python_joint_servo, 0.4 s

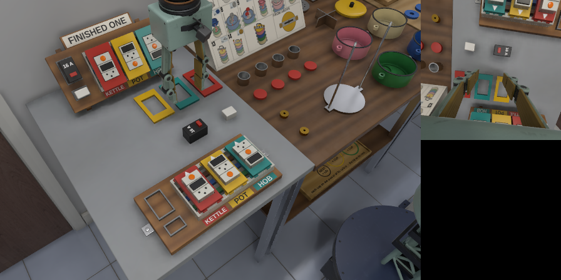R joints 58 47 97 1 37 31, 466 -686 99, 0 2 -100, 100 -1 0, 76. Torso joints 146. Base. Camera 829 -112 747, -38 -48 -79, -80 61 1
arm.servo_j([1.011, 0.812, 1.693, 0.025, 0.652, 0.548])
arm.gripper.move(0.076)
torso.move(0.146)
base.move(0.000, 0.000, 0.000)

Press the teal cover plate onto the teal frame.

arm.servo_j([1.072, 0.903, 1.573, 0.004, 0.663, 0.505])
